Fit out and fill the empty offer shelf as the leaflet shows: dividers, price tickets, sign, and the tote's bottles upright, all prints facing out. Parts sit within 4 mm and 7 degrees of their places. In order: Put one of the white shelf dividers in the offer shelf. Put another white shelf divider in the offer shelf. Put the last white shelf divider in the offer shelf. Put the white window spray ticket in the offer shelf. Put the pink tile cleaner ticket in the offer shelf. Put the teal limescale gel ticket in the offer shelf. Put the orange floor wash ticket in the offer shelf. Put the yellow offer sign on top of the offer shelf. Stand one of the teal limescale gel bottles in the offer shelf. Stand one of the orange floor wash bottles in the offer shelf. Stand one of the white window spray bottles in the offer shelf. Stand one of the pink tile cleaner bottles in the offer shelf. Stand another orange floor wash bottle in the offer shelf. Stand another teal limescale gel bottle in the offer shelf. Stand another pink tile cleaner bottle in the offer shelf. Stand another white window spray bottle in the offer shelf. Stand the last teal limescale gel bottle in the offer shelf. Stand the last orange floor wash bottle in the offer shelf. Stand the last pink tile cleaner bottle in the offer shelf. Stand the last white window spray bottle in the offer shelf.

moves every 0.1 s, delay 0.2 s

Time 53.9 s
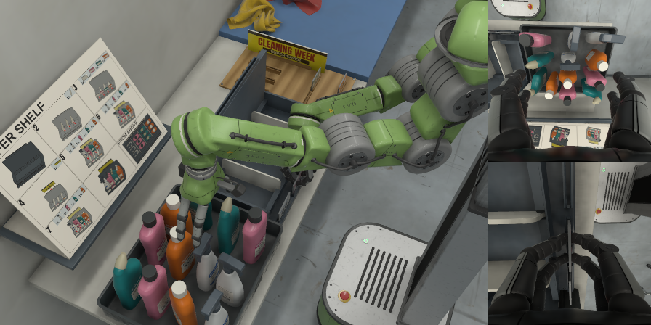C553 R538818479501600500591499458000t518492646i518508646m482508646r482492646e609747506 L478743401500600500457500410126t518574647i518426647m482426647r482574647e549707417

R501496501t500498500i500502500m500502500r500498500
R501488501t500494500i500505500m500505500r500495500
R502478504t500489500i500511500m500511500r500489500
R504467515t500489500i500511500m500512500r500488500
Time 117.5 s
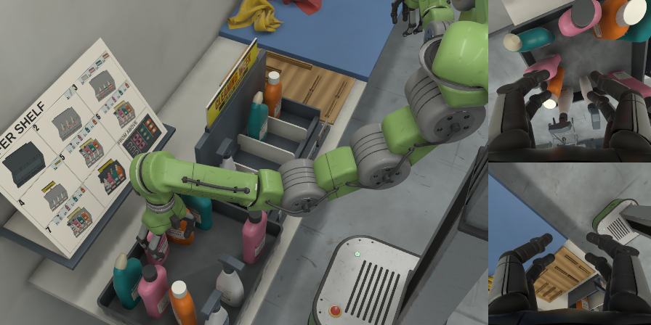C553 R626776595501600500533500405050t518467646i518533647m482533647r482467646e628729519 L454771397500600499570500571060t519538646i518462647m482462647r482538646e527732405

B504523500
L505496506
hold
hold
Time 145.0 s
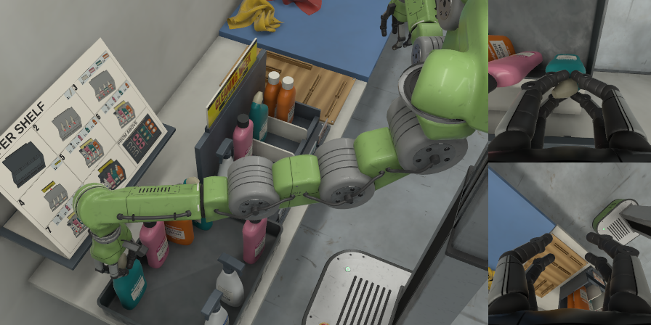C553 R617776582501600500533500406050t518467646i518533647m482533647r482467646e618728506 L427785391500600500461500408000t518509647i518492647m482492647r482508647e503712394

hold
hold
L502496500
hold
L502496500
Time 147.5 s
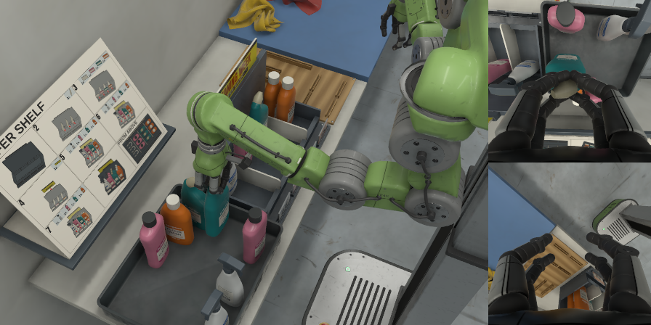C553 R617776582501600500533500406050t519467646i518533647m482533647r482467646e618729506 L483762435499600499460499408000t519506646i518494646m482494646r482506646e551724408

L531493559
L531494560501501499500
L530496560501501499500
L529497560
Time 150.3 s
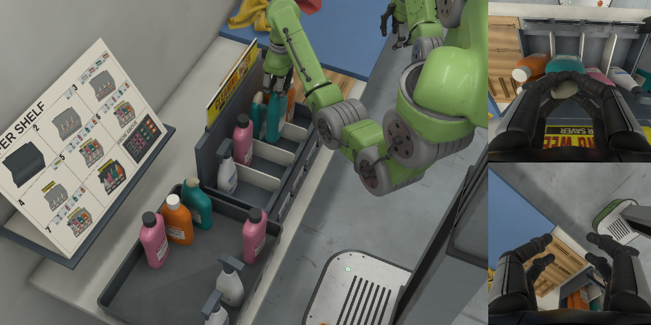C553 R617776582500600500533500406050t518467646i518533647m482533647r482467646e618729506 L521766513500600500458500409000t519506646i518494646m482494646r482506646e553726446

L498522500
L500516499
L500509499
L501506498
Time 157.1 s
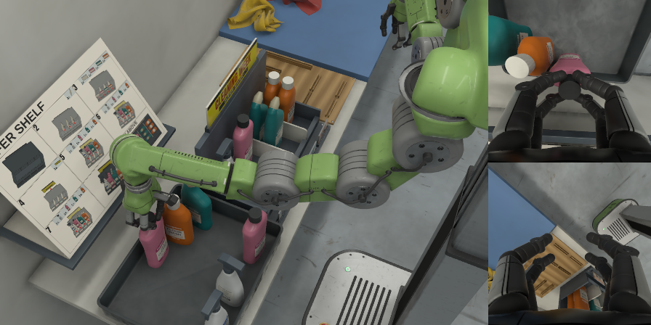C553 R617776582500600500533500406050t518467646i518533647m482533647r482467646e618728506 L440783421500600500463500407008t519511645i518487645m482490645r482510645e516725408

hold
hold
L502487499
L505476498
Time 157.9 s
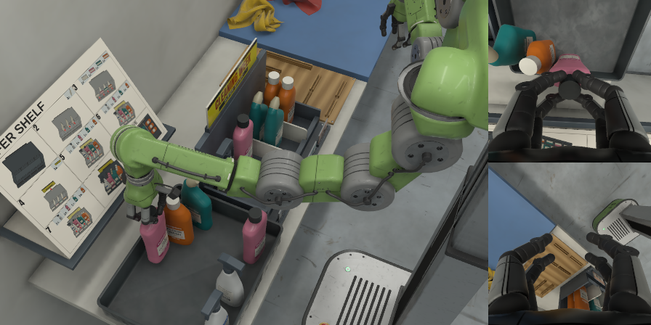C553 R617776582501600500533500406050t519467646i518533647m482533647r482467646e618728506 L442775420499600500463500407008t519511646i518487645m482490645r482510645e518724407

L559474509500502498500t499484492i500525487m500522488r500477488
L558480522500502498500t499484492
L552486537499502498500
L546490546499502498500
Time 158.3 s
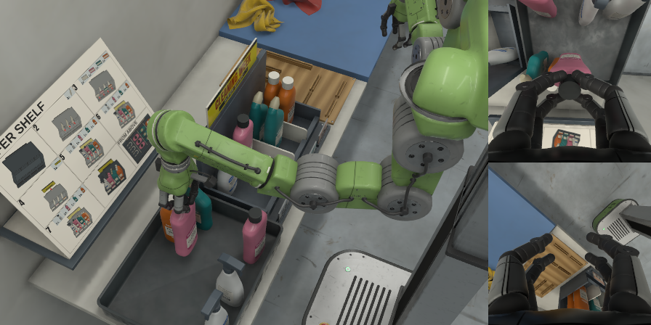C553 R617776582500600500533500406050t519467646i518533647m482533647r482467646e618728506 L465760420498600500460500408006t520510645i518488645m482491644r482510645e535724405

L541493552500502498500
L538494555
Re500501500 L534493557e512487515
L531492558501501499500
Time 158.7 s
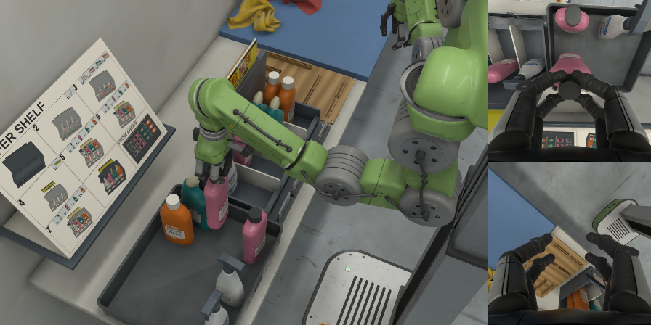C553 R617776582501600500533500406050t518467646i518533647m482533647r482467646e618729506 L484756439499600499458499409006t520510645i518488645m482491644r482510645e549723409

L530490559501501499500
L531490560
L531491559
L532494557
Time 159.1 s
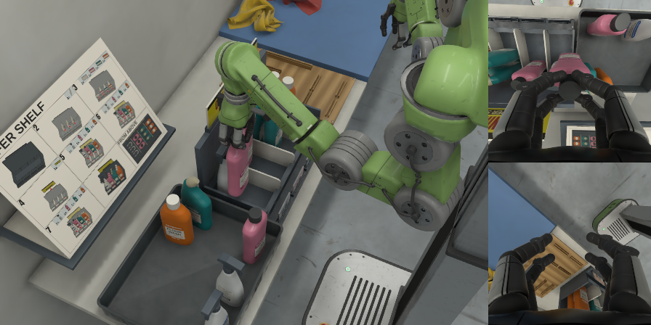C553 R617776582501600500533500406050t518467646i518533647m482533647r482467646e618729506 L495754460499600499457499410006t520510645i518488645m482491644r482510645e552719416

L530500551
L527506543
L518512528
L510515514
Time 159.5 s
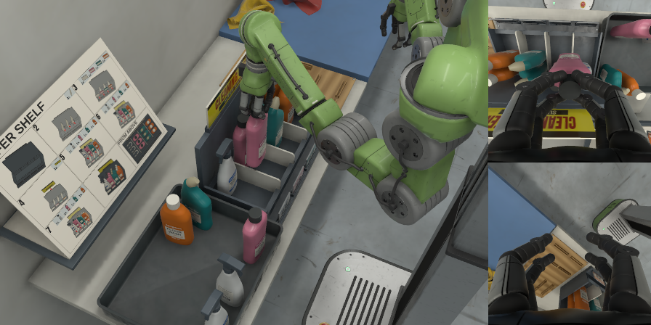C553 R617776582501600500533500406050t518467646i518533647m482533647r482467646e618729506 L508753485500600499457499410006t520510645i518488645m482491644r482510645e552717427

L504510503
L502503499
hold
hold
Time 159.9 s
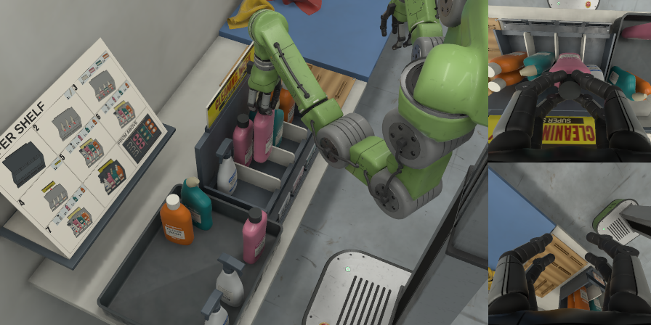C553 R617776582500600500533500406050t518467646i518533647m482533647r482467646e618729506 L512758491500600500457500410006t520510645i518488645m482491644r482510645e553722432

hold
hold
L500499499
hold
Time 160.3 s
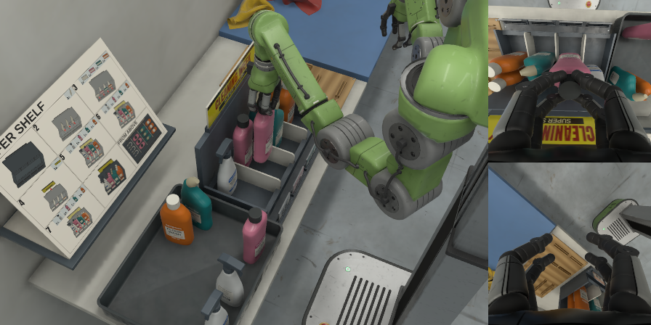C553 R617776582500600500533500406050t519467646i518533647m482533647r482467646e618729506 L512758491500600500457500410006t520510645i518488645m482491644r482510645e553723432

L500499498
hold
hold
hold
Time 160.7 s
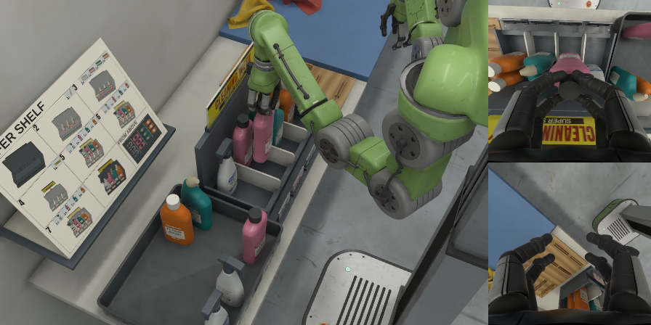C553 R617776582500600500533500406050t519467646i518533647m482533647r482467646e618729506 L512758491500600500457500410006t520510645i518488645m482491644r482510645e553723432

L499504499500501500500
L497511500e499505501
L496520500500501500500e499506498
Re500499501 L496527500e500511498
L497531499500501500500
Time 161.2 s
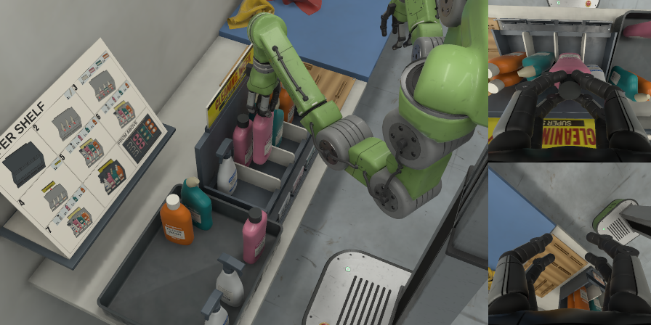C553 R617776582500600500533500406050t519467646i518533647m482533647r482467646e618729506 L511761491500600500456500410006t520510645i518488645m482491644r482510645e553724432

L497529499
L498522499
L499516499
L500510499
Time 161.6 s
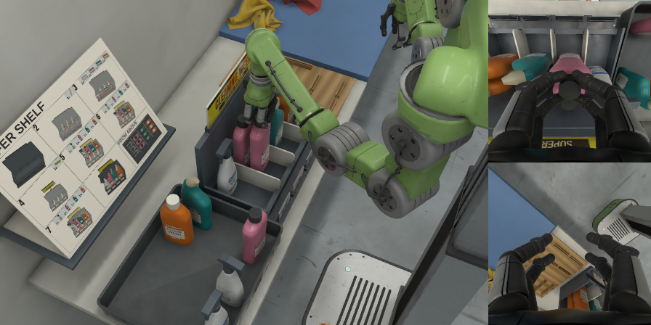C553 R617776582500600500533500406050t519467646i518533647m482533647r482467646e618729506 L509773492500600499455499411006t520510645i518488645m482491644r482510645e552730431

L500507499
hold
L501501498
hold
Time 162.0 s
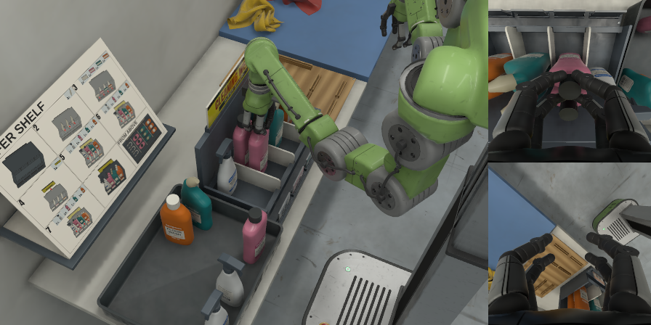C553 R617776582500600500533500406050t518467646i518533647m482533647r482467646e618729506 L509779492500600499455499411006t520510645i518488645m482491644r482510645e553733431

hold
L500502499i500524488m500521489
L500503499t499493496i500515493m500512494r500486493
L501503498t499507500i500497499m500494500r500505499
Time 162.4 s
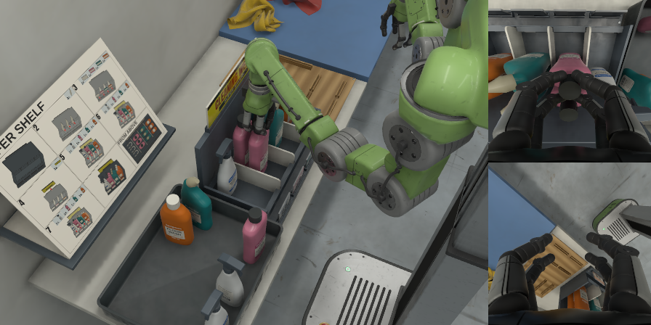C553 R617776582500600500533500406050t518467646i518533647m482533647r482467646e618729506 L509779492500600500455500411006t520510645i518488645m482491644r482510645e553733431

L501501498t499518501i500485501m500481502r500518501
L501492498t499519502i500482502m500479503r500520502
L500481498t498517502i500483502m500482503r500518503
L498470493501498500500t499505501i500493501m500493501r500507501
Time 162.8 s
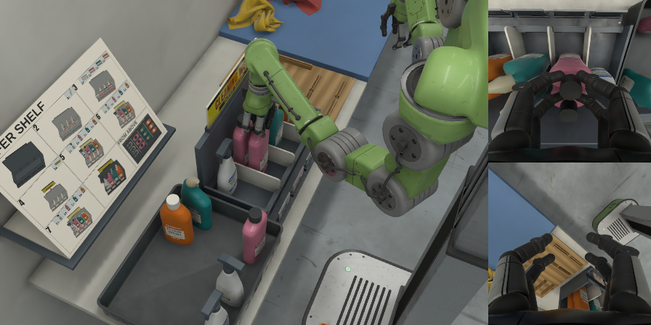C553 R617776582500600500533500406050t519467646i518533647m482533647r482467646e618729506 L509779492500600499455500411016t520517645i518485645m482486644r482515644e552733431

L495465484501495500500r500501500
L490465469502489499500t500497500i500501500
L484470455503483498500
L479479444503479498500m500501500
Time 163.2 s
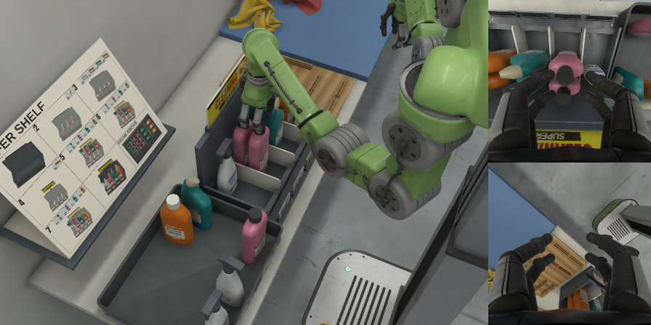C553 R617776582500600500533500406050t518467646i518533647m482533647r482467646e618729506 L507767488500600501459501409044t518530647i518470647m482470647r482530647e552729430

L477487440502479499500
L477496439502480499500
L477502439502480499500
L477506438502480500500
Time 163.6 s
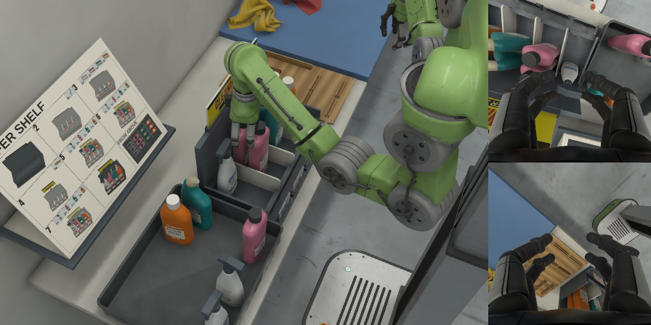C553 R617776582500600500533500406050t518467646i518533647m482533647r482467646e618729506 L499759467501600506486506401042t518529647i518471647m482471647r482530647e553726418

L477507438502479500500
L477508438502479500500
L477507438503479501500
L477507438503479501500
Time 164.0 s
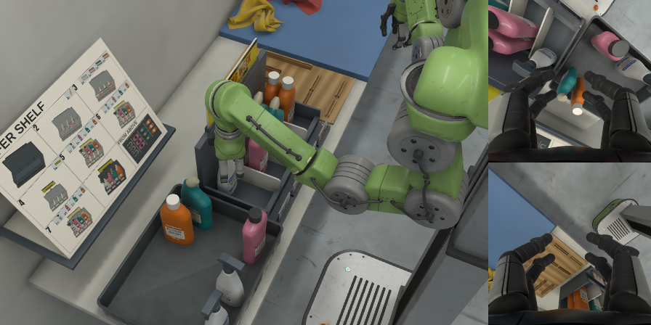C553 R617776582500600500533500406050t518467646i518533647m482533647r482467646e618729506 L489761442499599511515511402042t518529647i518471647m482471647r482530647e554730408

L477506438502479501500
L477506438502479502500
L478506439502479502500
L478506439502479502500
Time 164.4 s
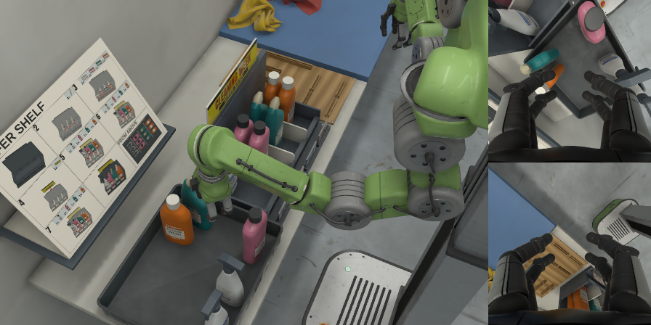C553 R617776582500600500533500406050t519467646i518533647m482533647r482467646e618729506 L479764418494599514543515411042t518529647i518471647m482471647r482530647e552734401

L477506439502479502500
L477507438501479503500
L478507440501479503500
L480506444501481503500
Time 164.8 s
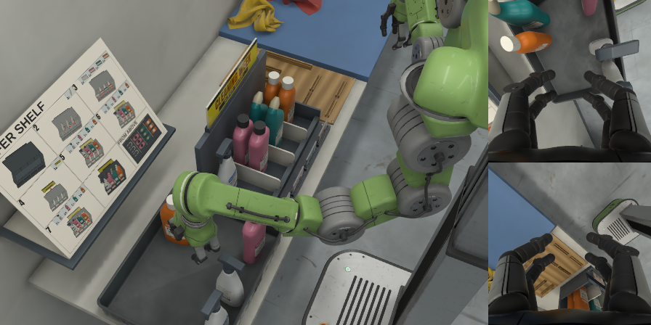C553 R617776582500600500533500406050t518467646i518533647m482533647r482467646e618729506 L469767393488598516566520428042t518529647i518471647m482471647r482530647e547737394

L482504450501483503500
L486503462500487503500
L491502474500490502500
L496501487
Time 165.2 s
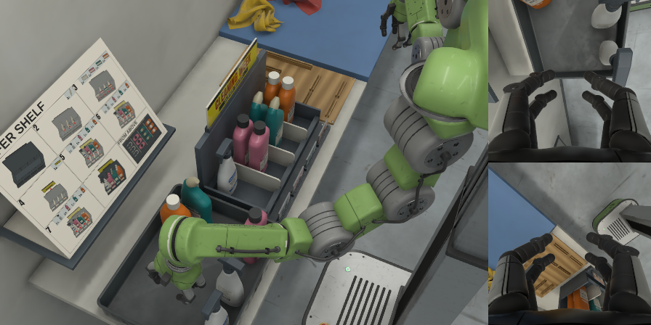C553 R617776582500600500533500406050t519467646i518533647m482533647r482467646e618729506 L460770371481597514582523448042t518529647i518471647m482471647r482530647e540739386

hold
L501499500
hold
hold
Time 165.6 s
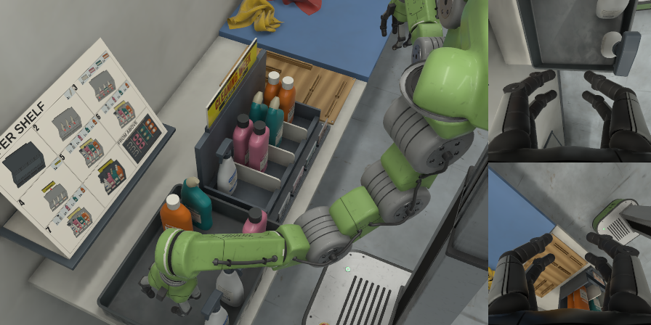C553 R617776582500600500533500406050t519467646i518533647m482533647r482467646e618729506 L458770367479597513585524453042t518529647i518471647m482471647r482530647e538739383

hold
B496498500
B485494500
B470487501
B458482501
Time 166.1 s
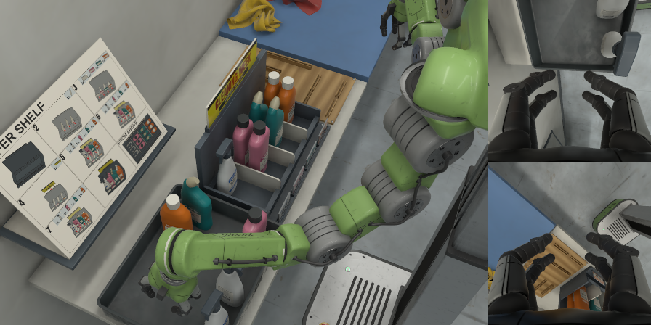C553 R617776582501600500533500406050t518467646i518533647m482533647r482467646e619729506 L458770367479597512585524453042t518529647i518471647m482471647r482530647e538739383

B454479501
B458481501
B470486501
hold
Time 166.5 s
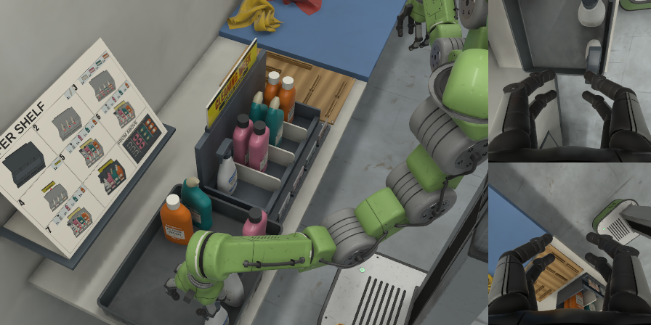C553 R633776581501600500533500406050t518467646i518533647m482533647r482467646e635728505 L475770365479597512585524453042t518529647i518471647m482471647r482530647e555739383

hold
hold
hold
hold
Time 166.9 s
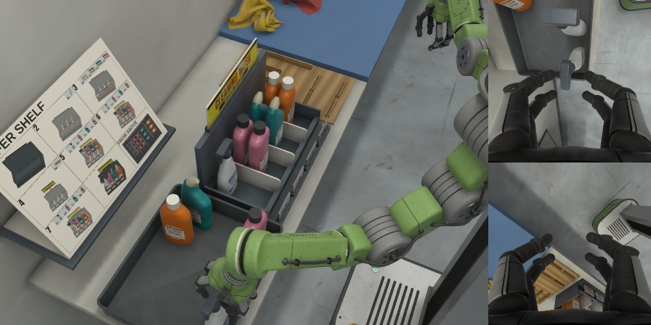C553 R645776581499600500533500406050t519467646i518533647m482533647r482467646e643729506 L487768365478597512584526453042t518529647i518471647m482471647r482530647e563739382

hold
hold
hold
hold
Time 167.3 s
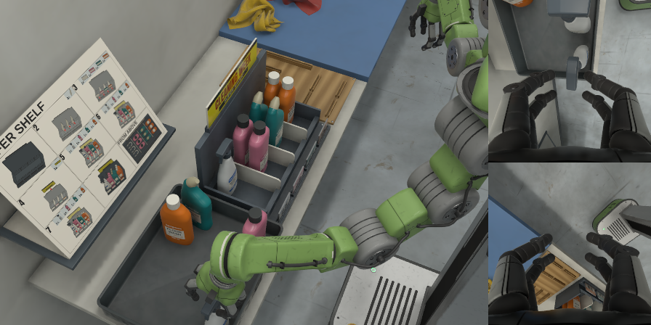C553 R640776581501600500533500406050t518467646i518533647m482533647r482467646e643729505 L482770365479597512585524453042t518529647i518471647m482471647r482530647e563739382

hold
hold
L499505500t500494500i500505500m500506500r500495500
L499510502
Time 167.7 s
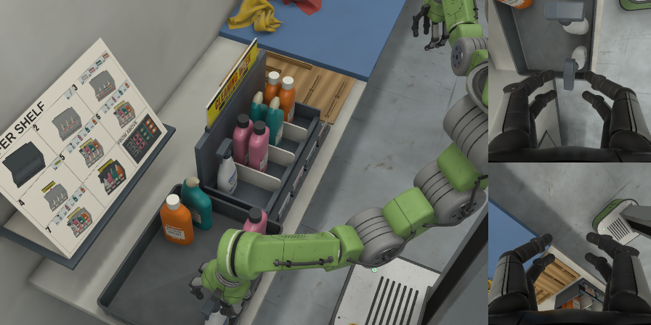C553 R641776581500600500533500406050t518467646i518533647m482533647r482467646e643729506 L483770365479597512585524453042t518529647i518471647m482471647r482530647e563739383

L498517503t500494500i500505500m500506500r500495500
L496521504t500494500i500505500m500506500r500495500
L495520503t500494500i500505500m500506500r500495500
L496514502t500494500i500505500m500506500r500495500
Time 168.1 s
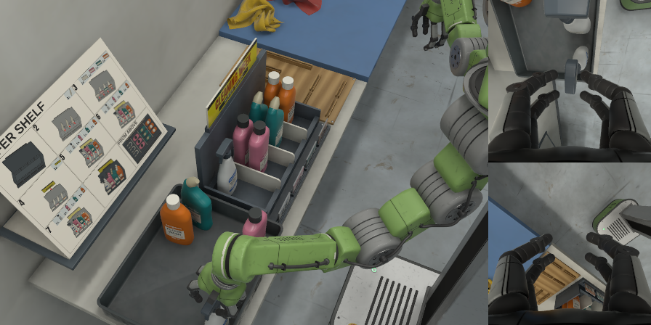C553 R641776581501600500533500406050t518467646i518533647m482533647r482467646e643729506 L482773366479597512585524453033t518524647i518475647m482476647r482526646e563740383

L499507500t500499500i500505500m500506500r500495500
Li500505500m500503500r500495500
Li500506499m500500499r500495500
Lt500492497i500508497m500510496r500492497
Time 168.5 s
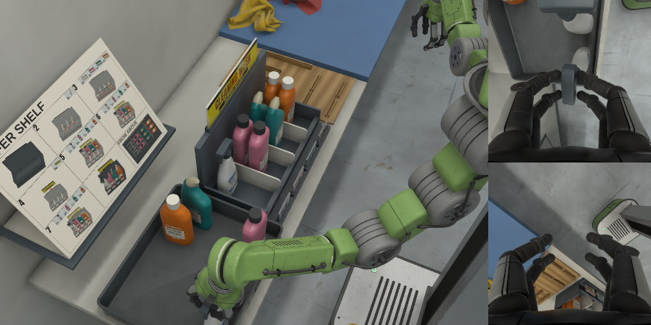C553 R641776581501600500533500406050t519467646i518533647m482533647r482467646e643729506 L480781367479597512585524453021t518517647i518480647m482483647r482520647e563742384

Lt500479491i500525488m500528487r500474488
Lt500469483i500538476m500542474r500461475
Lt500467481i500542472m500545470r500457472
hold
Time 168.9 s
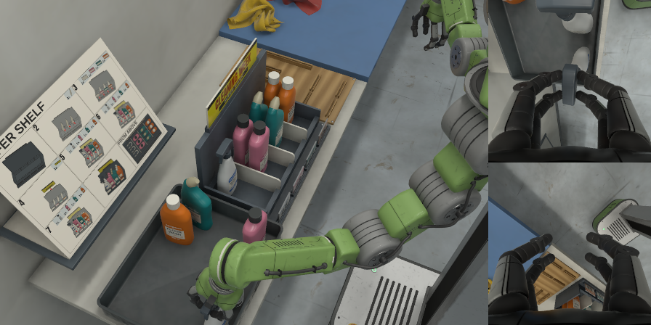C553 R641776581500600500533500406050t519467646i518533647m482533647r482467646e643729506 L481781367479597512585524453017t518517646i518484646m482484646r482517646e563742384

Lt500469482m500543471
hold
hold
hold
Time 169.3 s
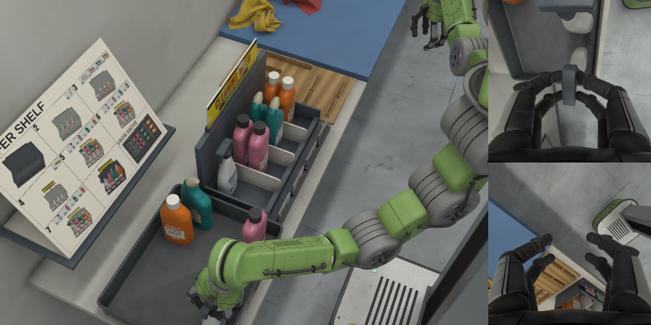C553 R641776581501600500533500406050t518467646i518533647m482533647r482467646e643729506 L480781367479597512585524453015t518515646i518484646m482486646r482516646e563742384

hold
L502498501500500500500
L502497501
hold
hold
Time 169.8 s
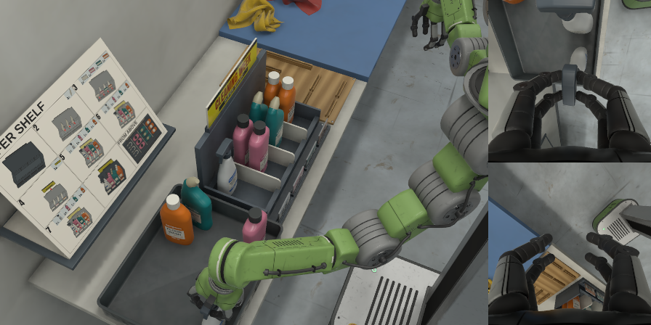C553 R641776581501600500533500406050t519467646i518533647m482533647r482467646e643729506 L480781367479597512585524453015t518515646i518484646m482486646r482516646e563742384

hold
L501488500
L500477503
L494466512
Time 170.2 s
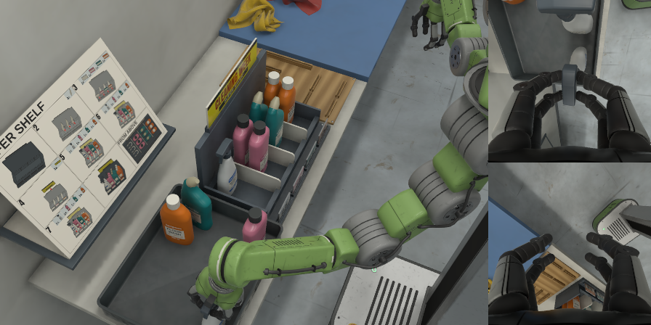C553 R641776581501600500533500406050t519467646i518533647m482533647r482467646e643729506 L481781367479597512585524453015t518515646i518484646m482486646r482516646e563742384

L489459523
L485456535
L485458545500499499500
L491465553
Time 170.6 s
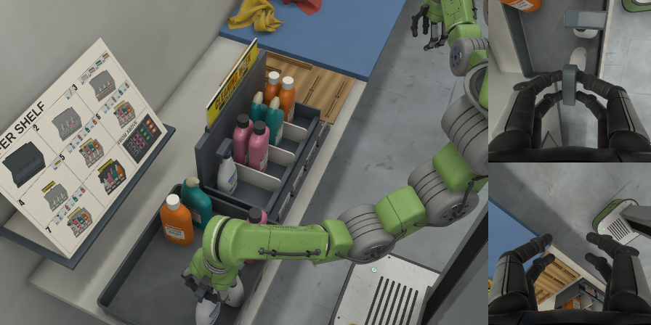C553 R641776581501600500533500406050t518467646i518533647m482533647r482467646e643729506 L477767373479597512585524453015t518515646i518485646m482486646r482516646e559738384

L498471558500499499500
L508477560500499499500
L515481560
L521484560500500499500
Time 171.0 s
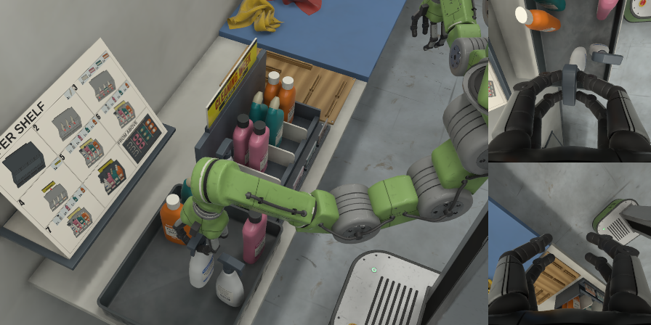C553 R641776581501600500533500406050t518467646i518533647m482533647r482467646e643729506 L474754396480597511586522454015t518515646i518485645m482486646r482516646e553731392

L523486559
L524487559501499499500
L524488558501499499500
L524489559
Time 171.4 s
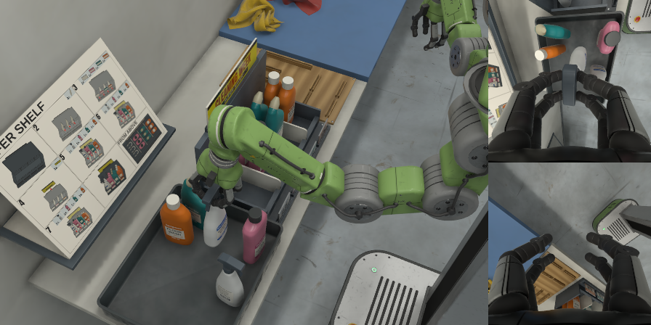C553 R641776581501600500533500406050t519467646i518533647m482533647r482467646e643729506 L482748420481598510586522454015t518515646i518485645m482486646r482516646e557729403

L522492559500500498500
L521499559
L520507557
L518515550501499500500
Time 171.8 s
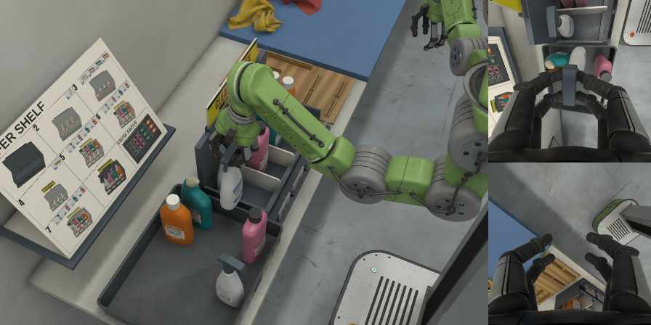C553 R641776581501600500533500406050t519467646i518533647m482533647r482467646e643729506 L491745445483598509587520455015t518515646i518485645m482486646r482516646e562725412

L515520540
L510521524
L506518511
L502510502
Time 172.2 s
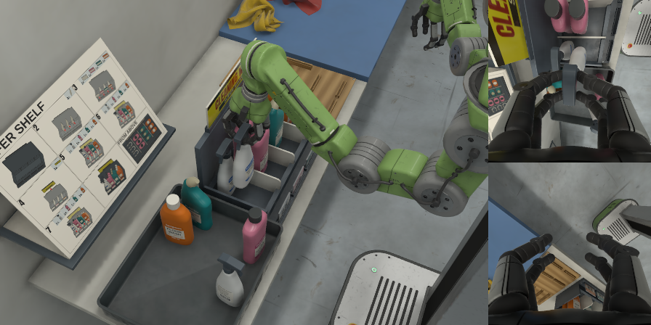C553 R641776582501600500533500406050t519467646i518533647m482533647r482467646e643729506 L498751463483598509588519456015t518515646i518485645m482486646r482516646e563730421

L501502499
Le506480495
Le507479495
hold
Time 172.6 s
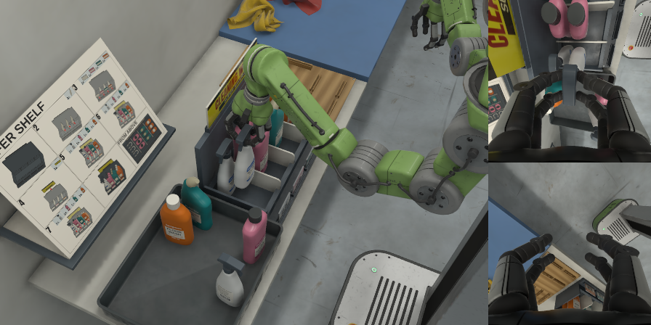C553 R641776581500600500533500406050t519467646i518533647m482533647r482467646e643729506 L499756467483598510588520456015t518515646i518485645m482486646r482516646e564734423

hold
L501499498
hold
L501499497
Le506479494
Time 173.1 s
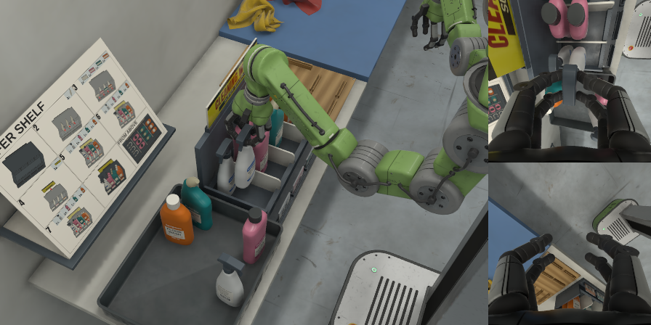C553 R641776581500600500533500406050t519467646i518533647m482533647r482467646e643729506 L499756467483598510588520456015t518515646i518485645m482486646r482516646e564734422

Le506479494
Le506479494
Li500541474m500542472r500458472
hold
